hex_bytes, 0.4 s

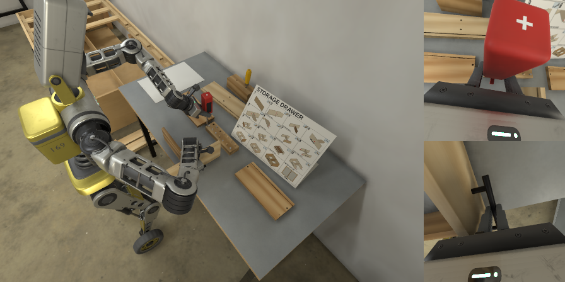R -85 945 528, 0 100 0, 57 0 -82, 11. L -29 835 801, 63 71 33, 46 0 -89, 42. Base. Camera 1001, 0 80 60, 100 0 0

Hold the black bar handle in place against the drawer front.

800800800800800800FFF8307A18BE7FD80A7FCFD1800800800
